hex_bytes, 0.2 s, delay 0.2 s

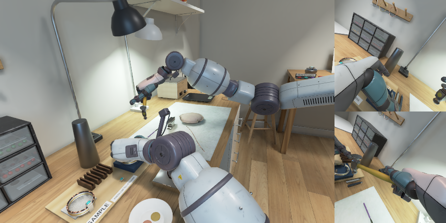R -115 289 779, -13 99 5, -99 -13 -6, 0, tips 83 119 97, 33 54 71, 7 54 66. L -155 339 530, -19 50 85, 97 -1 22, 62, tips 21 -2 153, 22 -114 157, 9 -54 93. Base. Camera 426, -2 38 93, 100 6 0

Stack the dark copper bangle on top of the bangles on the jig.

800800800800800800FFF8008008008008008008008008007B98BA79F7BA6988D1A5581A79D761801855804800800800800800800
